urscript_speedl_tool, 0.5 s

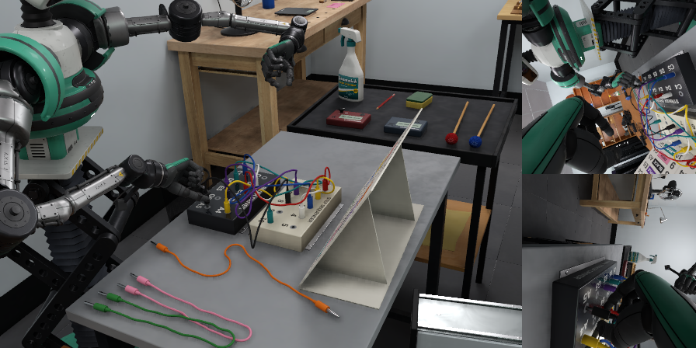R -187 668 1198, 80 61 1, -2 1 100, 8, tips 15 31 124, 15 63 126, 6 44 74, -10 40 66, -22 39 59. L 26 476 1451, 24 43 -87, 96 1 27, 8, tips 15 -30 124, 15 -63 125, 6 -43 74, -10 -40 66, -22 -39 59. Base. Camera 1550, -3 46 89, 100 7 0

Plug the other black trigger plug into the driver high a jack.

speedl(in_tool([0.000, 0.000, 0.000, 0.00, 0.00, 0.00]), a=5) # right
rq_move(255) # right
set_thumb([0.000, 0.007, 0.001]) # right
set_index([0.002, -0.015, 0.000]) # right
set_middle([0.000, 0.000, 0.000]) # right
set_ring([0.000, 0.000, 0.000]) # right
set_little([0.000, 0.000, 0.000]) # right
speedl(in_tool([0.000, 0.000, 0.000, 0.00, 0.00, 0.00]), a=5) # left
rq_move(232) # left
set_thumb([0.000, 0.000, 0.000]) # left
set_index([0.000, 0.000, 0.000]) # left
set_middle([0.000, 0.000, 0.000]) # left
set_ring([0.000, 0.000, 0.000]) # left
set_little([0.000, 0.000, 0.000]) # left
set_base([0.000, 0.000, 0.000])
